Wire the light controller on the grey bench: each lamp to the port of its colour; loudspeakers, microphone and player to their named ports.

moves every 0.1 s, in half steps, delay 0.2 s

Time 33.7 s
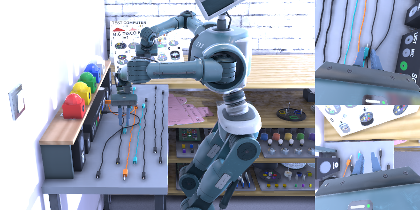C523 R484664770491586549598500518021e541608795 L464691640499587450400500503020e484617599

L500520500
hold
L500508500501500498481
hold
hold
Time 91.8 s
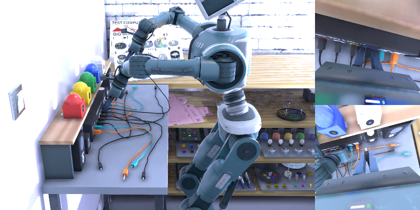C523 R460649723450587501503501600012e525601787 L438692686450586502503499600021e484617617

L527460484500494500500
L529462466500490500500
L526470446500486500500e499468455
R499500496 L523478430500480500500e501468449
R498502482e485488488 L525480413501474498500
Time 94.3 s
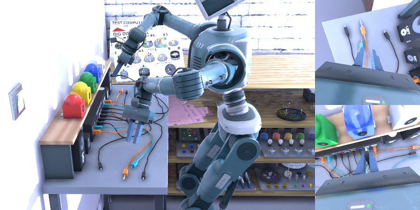C523 R450655698450587501503501600012e503597767 L477680577475587457413499549021e526608538

L502538494500494500500e493522502
L500524500e492520504
hold
hold
hold
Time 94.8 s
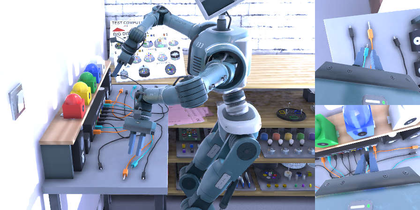C523 R450654698450587501503501600012e503596767 L479689572480587454409500541021e527613537

R487500500
R475500499500498500500
R470500500
R470500500
R472500501
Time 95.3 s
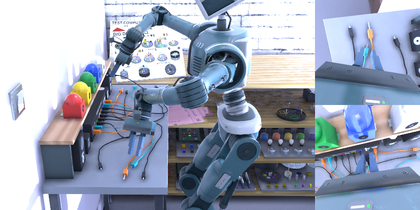C523 R446655698450587500502501600012e502597767 L479689572480587454409500541021e527614537

R477500500 L500504500
R481500500 L500518500
R483500500 L502534501
R483500500 L500538500
R480500501 L499534502
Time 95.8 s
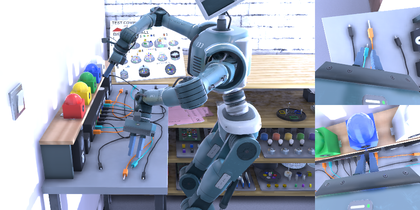C523 R440655698450587500502501600012e501598764 L479690572480587455409500541021e527614537

R476500502 L499526502
R472500501 L498520499
R474500501 L498512499501500498500
hold
hold
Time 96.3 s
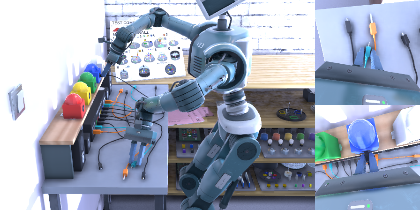C523 R437655698452587500502501600012e499598763 L479698572479587454409500541021e524617539

L496502501500500500479
hold
hold
hold
hold
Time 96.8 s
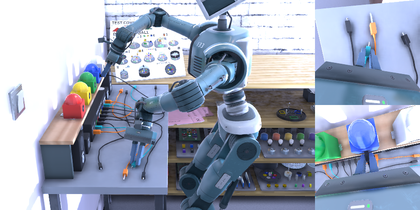C523 R437654698452588501502500600012e499598763 L479699572480587455409500541012e524617539

hold
hold
hold
L494504498
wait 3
R487500500
R496502501499498504510
R496500501499498504509
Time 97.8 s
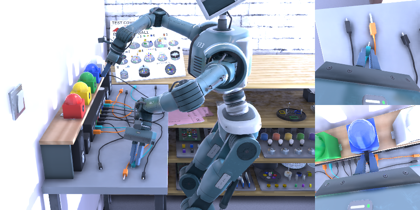C523 R437654698452588501502500600012e499598762 L479699572480587455409500541012e524617539

R498502499
hold
R503498499 L497502501
R509484499 L501486504502506501500
R518468502500502500500 L500464511502512501500
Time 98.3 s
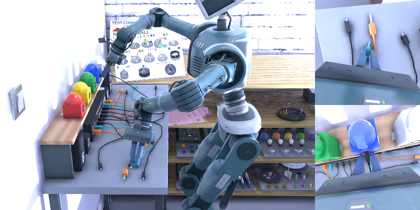C523 R437655698450587500501501600021e500598763 L479699572480587454409500541012e524617539

R524468509500508500500 L498448518500520500500
R523478519500514500500e514480509 L492446527498526499500
R518498528500520500500 L486452533498532499500
R511512536500524500500 L480460537500534500500
R512524545500530500500 L476468538500536500500
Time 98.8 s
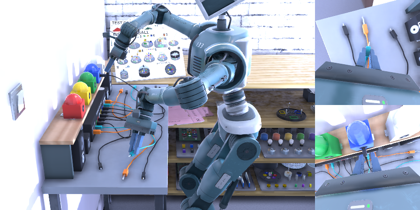C523 R442649701450587503509501600021e502595765 L478688577472587459417500556012e527614537

R513528552501536498500 L471476539500538500500
R514528554501538498500 L468486535499538502500
R514530554500538500500 L462496533499536502500
R514530554500538500500 L459506532500536500500e484490509
R514528554500538500500 L457512531500538500500
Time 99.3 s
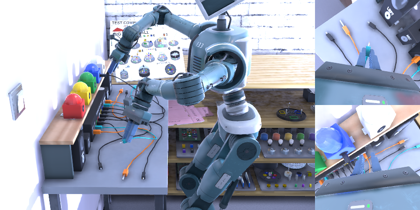C523 R445655714455587519539500592021e504596769 L470681587459587471441500581012e525612538

R516530555500538500500 L455518531502538501500
R517530553500538500500 L455522531502538501500
R515528552502538501500 L453524530499538502500
R515528552501538498500 L454524528499536502500
R517530553501538498500e509508512 L454524526500534500500
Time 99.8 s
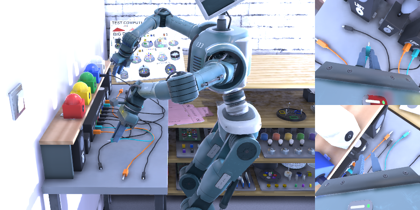C523 R449662727463587532567500575021e506600773 L459685594452587485470500595012e521611541

R517530553500538500500e507508509 L456524522500532500500
R517528553500538500500 L459524515500524500500
R518528551500538500500 L464520506500514500500
R518528551500538500500 L478510501500506500500
R516528550500536500500 L494502500
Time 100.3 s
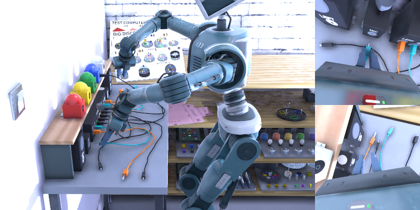C523 R454671743480587545590499543021e509603776 L446692600450586500501500600012e515613545

R517526547500534500500 L500500500
R515528541500532500500
R512534532500528500500
R509542522501524498500
R505544510500518500500
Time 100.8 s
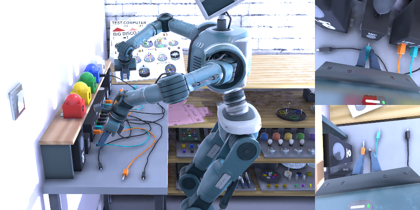C523 R458678755494587549599499514021e511608779 L444693601449586501502500600012e513613546

R502542501500512500500
R501526498500506500500
hold
R500500500
hold
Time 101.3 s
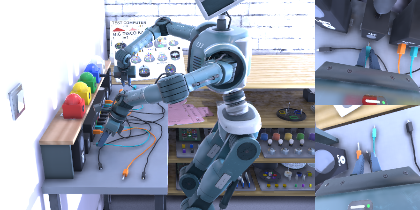C523 R459688758502587550600498499021e509613778 L444693601449586501502500600012e513613546

hold
hold
L502500501
L504498501
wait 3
L489500500500502500500
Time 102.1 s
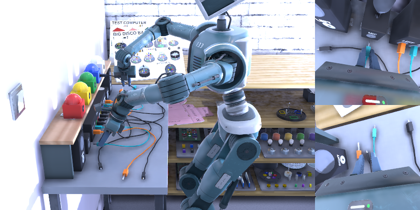C523 R459688758502587549600499499021e509613778 L444693601449586501502500600012e514613546

R500502500 L480500503e488494510
R498518499 L478502503e484492514
R498536499 L478500501
R498540499 L478498501
R498536499 L477500500
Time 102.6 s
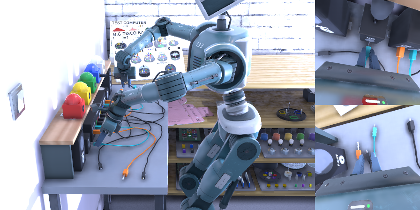C523 R459691757502587549600499499021e509613777 L441693601450586502503500600012e512612547

R498528499 L472500501
R500522500 L472500501
L477500500
hold
R496502499500500500479
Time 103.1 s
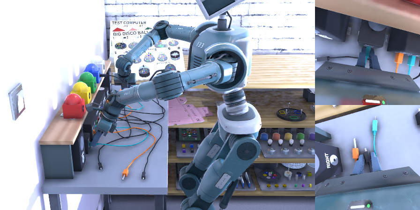C523 R459698757502587549600499499021e507617776 L437693601451587502503500600012e509612550

hold
hold
hold
hold
hold
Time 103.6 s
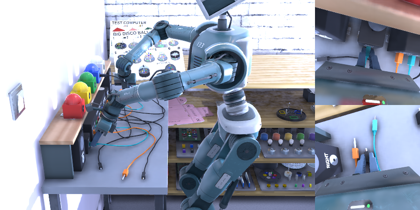C523 R459698757502587550600499499012e507617776 L437693601451587502503500600012e509612550

hold
R497504501
R496504501
L479500499501500504500
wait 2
L489500500
L496500499501500504510
L498500499501500503509
R497506501
hold
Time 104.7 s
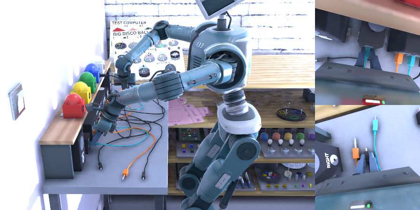C523 R458698757502587550600499498012e507617776 L436693601449586502504500600020e509612549

R497502501 L502498501
R499486497500496500500 L511484500
R497464490500492500500 L520466499500498500500
R498436476500484500500e507462505 L524458492499490502500
R497420463500474500500 L521464484500482500503e517484487
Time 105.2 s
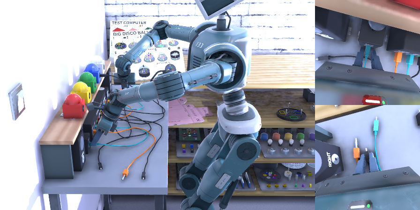C523 R458696757501587550600499501012e507617776 L438691601450586502503499600021e510612548

R495416454500468500500 L512474479502474501500e508484496
R494420451500466500500 L507482475502468501500
R495422449500464500500 L508486473500464500500
R494420447500464500500 L506484472502462501500
R494424445500464500500 L506484472502462501500
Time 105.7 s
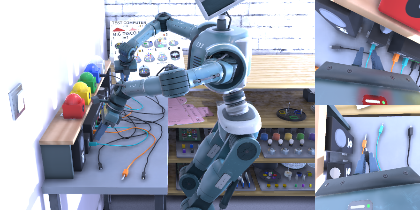C523 R457678747489587548597499524012e508607776 L442683597449586493485499599024e514609546

R495432443500464500500 L506486470502462501503
R496438439500464500500 L508488471501462503500
R497446433500464500500 L508490471501462503500
R495456426500464500500 L508492471500462500500e494492506
R494466421500464500500 L508494471500462500500e494492506
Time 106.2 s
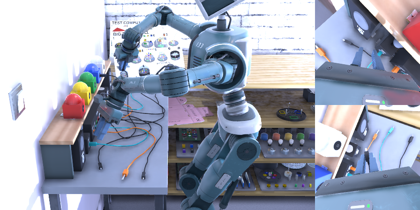C523 R456656730471587540581500559012e508598773 L444679588454585475448497585027e514608546

R495478415500464500500 L508496471502462501500e497494503
R495488409500464500500 L509498469502462501500
R494496404500464500500 L509500469502462501500
R495502402498464499500 L510504472502462501500
R496504401498462499500e473492446 L510506472502462501500
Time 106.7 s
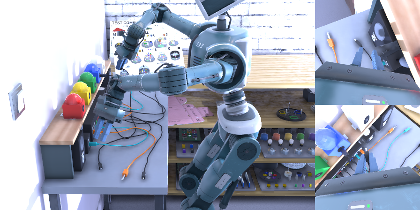C523 R455649707459587528556500583012e502592763 L446677580466586462421495561027e513607547

R497506401500462500500 L511506470502462501500
R497506403499464502500 L511504470502464501500
R497508408499466502500 L510506472500464500500
R498508423500472500500 L506510477500468500500
R496508439500476500500 L504514484502474501500
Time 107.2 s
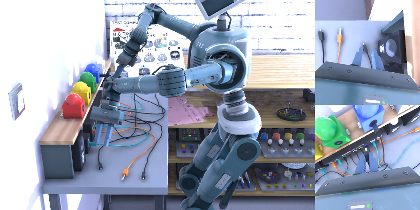C523 R454650680452587512525500597012e494591748 L449679572480586453405494529027e512609547

R492510452498480499500 L498524489502474501500e484502514
R485512465498484499500 L491534495500476500500e478506520
R475514480500488500500 L490536498500480500500
R471516492500490500500 L492532499500484500500
R481510500 L496518501
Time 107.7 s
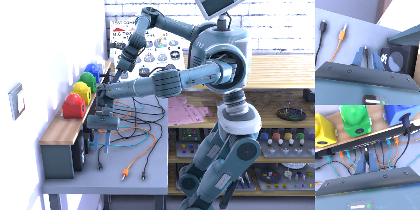C523 R451653666451587502506501600012e490594738 L449685568493586450400494504027e508611550

hold
hold
hold
R500500500
hold
R503498499 L500500500500498500500
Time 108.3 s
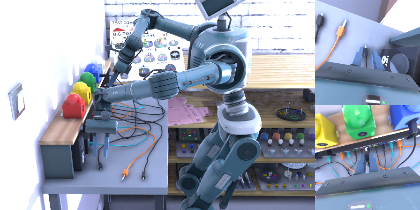C523 R448655666451587500503501600012e490596738 L448688568495586450400494499027e506613552

hold
hold
R502500501
hold
hold
R487498500
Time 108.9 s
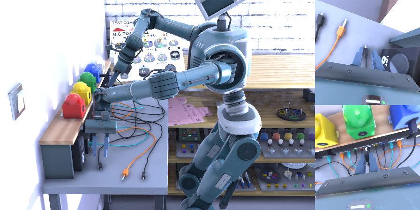C523 R449655666451587501503501600012e490595738 L448688568496586450400494498027e506613553

R474498501
R470500502
R470498500
R475498499499500502500
R478498501 L500502500
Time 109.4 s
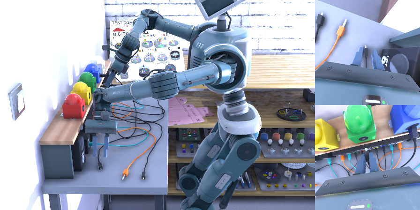C523 R444655666451587501503501600012e489596737 L448688568496586450400494498027e506613553

R480500501 L497518501501502498500
R483500500 L497536503501502496500
R483500500 L497540501501500496500
R480500501 L497536501
R476500502 L497526501501500498500
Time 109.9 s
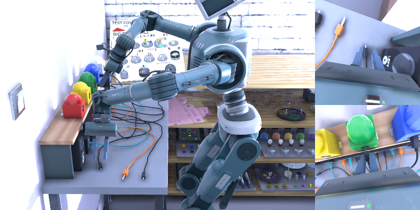C523 R438654666450587500503501600012e489597736 L448692569496587450400495499027e505615554

R471498502 L498520499
R471500502501500504500 L497512501
hold
hold
L496502499500500500473
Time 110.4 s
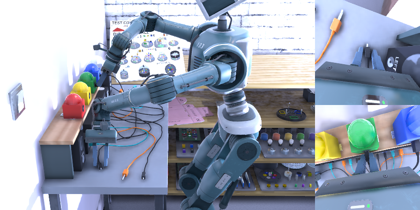C523 R436654666452588500502501600012e488598735 L448698569498587451400497499027e503618555

hold
hold
hold
hold
hold
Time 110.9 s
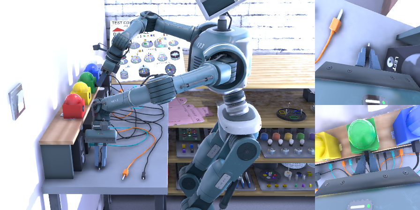C523 R436654666452588501502500600012e488598735 L448698569497587451400496499012e503618555

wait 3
L497504501
L496506501
hold
hold
R487500502
R493500502498500506510
R496500501499500504509
hold
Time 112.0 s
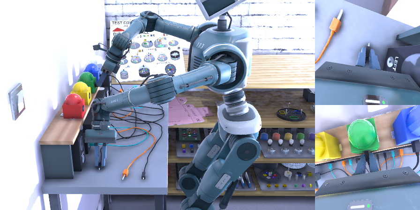C523 R436654666452587501502501600012e488598735 L448698569498587450400497498012e503618555

hold
R502496501 L497502501
R510482502 L498486506500506500500
R521468501 L498466512500512500500
R531464515499508502500 L501448522500520500500e506468494
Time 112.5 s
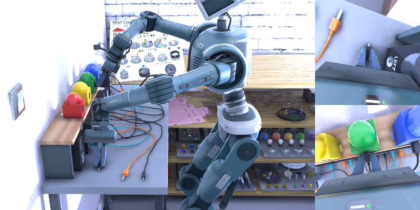C523 R436654666450587500502501600021e488598736 L447698569498587451400497499012e503618555

R535468532499516502503 L502442530498528499500
R535482549500522500500 L503448539498534499500
R538494560500528500500 L503456546498536499500
R540502572497534501500 L504460548498536499500
R544504580497536501500 L505460551500536500500
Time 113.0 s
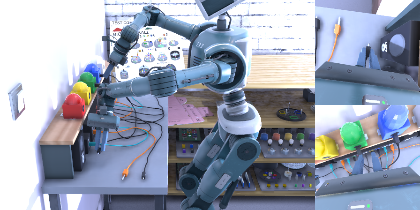C523 R444646674450586506515501599024e491592741 L447685577486587452403497523012e505611554

R540508584499538502500e525490549 L503460550500538500500
R533512584499538502500 L503460550498538499500
R525518584497538501500 L503462552498538499500
R520524586497540501500 L504462553500538500500e499476508
R516530586500540500500 L506464553500536500500
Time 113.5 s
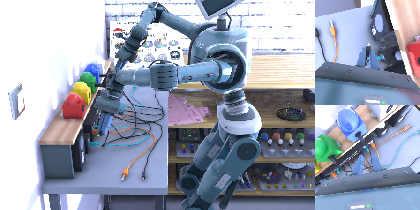C523 R455648696453586522548504588024e497590755 L448674591470586459417498556012e506606553

R511532587500538500500 L506466553501536498500
R507534587499538502500 L506468555499538497500
R505538587499538502500 L505466557498538499500
R503540586497538501500 L506468560500538500500
R501540585497538501500 L506472560500538500500e495480513
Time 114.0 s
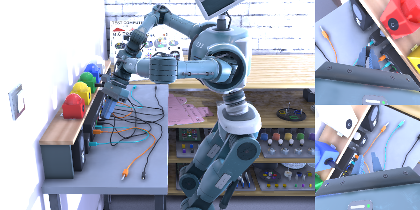C523 R458656717462586535574505567024e504596768 L449665604459586470439498579012e506601555

R500540583499538502500 L506472560500536500500
R496540582499538502500 L508474560498536499500
R494542581499538502500e518522521 L509476558498536499500
R492544580499538502500e517518519 L508478554500534500500
R492542574499534504500e515516516 L505482544501528498500
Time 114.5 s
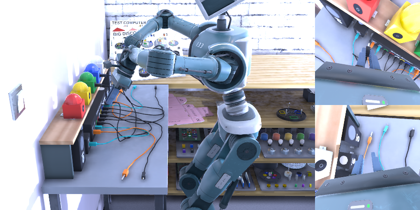C523 R457668743477586546594507533024e510603777 L451656622451586487473499596012e504596559

R491540565497532501500 L501486532501520498500
R488546551497528501500 L495492526500518500500
R485552537499524502500 L489500519500516500500
R484550520499516502500 L479508511500514500500
R485540505499510502500 L473514505500510500500
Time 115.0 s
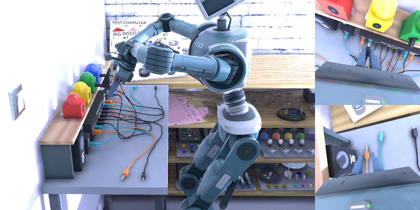C523 R455681760491586549600509503024e513608780 L451653632449586498496500600012e502595562

R492522499 L480510501500506500500
R496508499
L500500500
hold
hold
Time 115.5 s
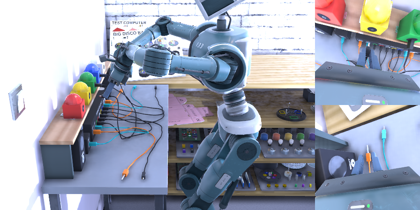C523 R452688762494586550599509496024e509612778 L447655633450586502503500600012e501596562

hold
L502498501
L502496501
L502498501
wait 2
L487500500e499494504
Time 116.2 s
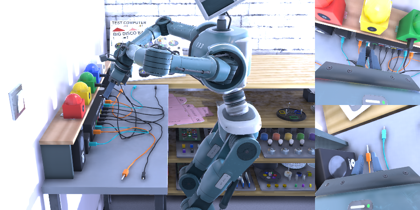C523 R452688762494586550599509496024e510612778 L447654633449586502503500600012e501596562

L477500500
L470500502
L470500502
L471500502
R500504500 L476500502
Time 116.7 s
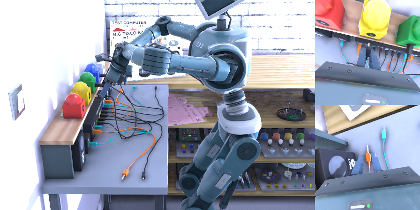C523 R452688762494586550599510496024e510612778 L442655633450586501502500600012e500596564

R496520499501500503500 L480500501
R494536498501500504500 L483500500
R494540498499500504500 L483500500
R494534500 L481498500
R494528500499500502500 L472498501
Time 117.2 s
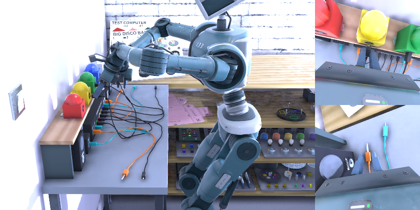C523 R451693761492586550599511496024e509614777 L437655634450586502503500600012e498597566

R494522500 L468502501
L472502501
hold
R497504501500500500476
R497504501
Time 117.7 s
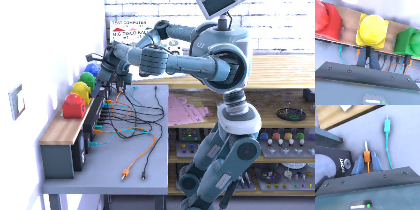C523 R451698761491586550599513496024e507617776 L435654634451587501503500600012e497598568

hold
hold
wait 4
R494504500
R491506501
hold
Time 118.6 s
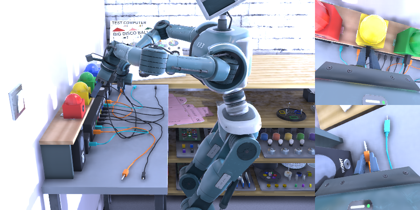C523 R451698761491586550599513496014e507617776 L435654634451587501503500600012e497598568

hold
L487502500
L496502501501500504510
L497502501501500504509
R499506502500500500500
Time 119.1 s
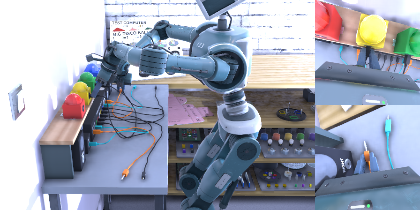C523 R450698761491586550599513496014e507617776 L435654634451587501503500600012e497598567

hold
R500504500 L501498498
R501492498500494500500 L509484499e508484496
R502480494501486498500 L520470499500498500500
R503466491503478499500 L526468486500492500500
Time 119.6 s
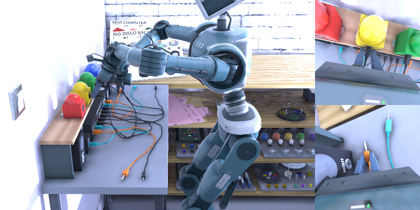C523 R450698761491586550599512496014e507617776 L435654634449586502503500600021e498598567

R504460489503474499500 L527478473500486500500
R507468492503472499500 L524498462500482500500
R512482496501472496500 L521514454501476498500
R517490500501468496500 L520524444501470498500
R519494500503464499500 L524528434500464500500
